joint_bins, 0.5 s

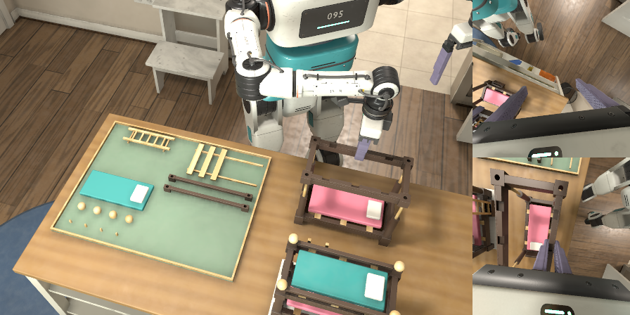R joints 98 17 -88 84 98 -95 11, 483 -46 230, 0 0 -100, -83 56 0, 14. L joints -22 132 38 111 129 -84 41, 380 280 333, 0 0 -100, 0 100 0, 128. Torso joints 371. Base. Camera 1118 -606 1235, -57 19 -80, 31 95 0

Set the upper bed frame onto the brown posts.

126 126 127 126 126 130 128 0 128 128 128 128 128 128 128 255 128 128 128 128
